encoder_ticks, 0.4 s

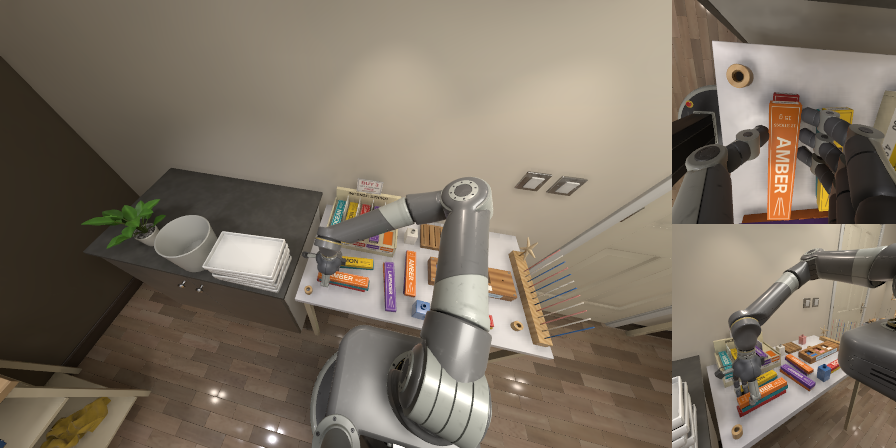R joints 13 76 61 120 -111 66 86, 406 296 69, 3 4 -100, 100 2 3, 38, tips 0 -31 175, 30 30 178, 0 30 178, -30 29 178. Torso joints 890. Base. Camera 13 174 951, 59 14 -80, 22 -97 0
2191,2907,2744,3408,783,2795,3026,38,0,-31,175,30,30,178,0,30,178,-30,29,178,890,0,0,2048

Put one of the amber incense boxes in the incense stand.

2213,2850,2798,3432,848,2819,2994,22,0,-25,174,30,26,177,0,25,177,-30,24,177,890,0,0,2048
